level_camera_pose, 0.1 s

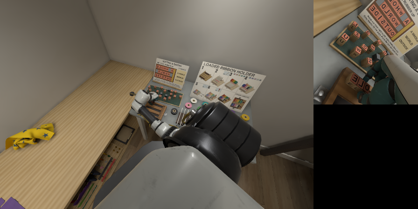R -34 697 501, 14 99 -4, 39 -2 92, 11, tips 15 29 124, 15 65 125, 7 45 63, -10 43 56, -22 42 51. Base. Head -44 55. Camera 737, 0 82 57, 100 0 0
R492674375514599496539498592011t500500500i500500500m500500500r500500500l500500500 B500500500 E500500

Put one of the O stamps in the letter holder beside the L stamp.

Rm500499504r500498502l501498502 E501500
